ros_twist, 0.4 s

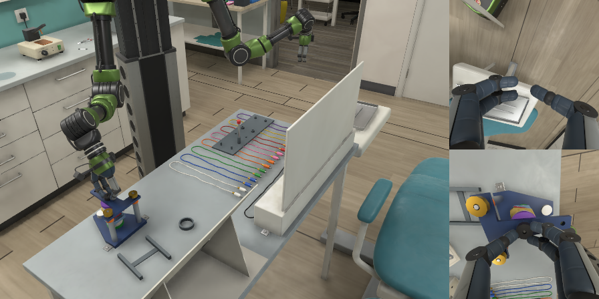R 541 -440 134, -2 1 -100, -95 -30 1, 15, tips 0 -18 144, 12 18 146, -12 11 144. L 163 709 181, 0 0 -100, -60 80 0, 17, tips 0 18 130, 12 -17 131, -12 -16 130. Base. Camera 1532 -634 909, -71 44 -55, 55 84 -3

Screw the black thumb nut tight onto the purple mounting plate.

right_twist: {linear: {x: 0.001, y: 0.002, z: 0.001}, angular: {x: -0.01, y: -0.01, z: -0.88}}
right_gripper: {position: 0.014}
right_thumb: {thumb_x: 0.000, thumb_y: -0.058, thumb_z: 0.027}
right_index: {index_x: 0.000, index_y: 0.049, index_z: 0.020}
right_middle: {middle_x: 0.000, middle_y: 0.033, middle_z: 0.013}
left_twist: {linear: {x: 0.001, y: 0.000, z: 0.000}, angular: {x: 0.00, y: 0.00, z: 0.00}}
left_gripper: {position: 0.017}
left_thumb: {thumb_x: 0.000, thumb_y: 0.000, thumb_z: 0.000}
left_index: {index_x: 0.000, index_y: 0.000, index_z: 0.000}
left_middle: {middle_x: 0.000, middle_y: 0.000, middle_z: 0.000}
cmd_vel: {linear: {x: 0.000, y: 0.000}, angular: {z: 0.000}}
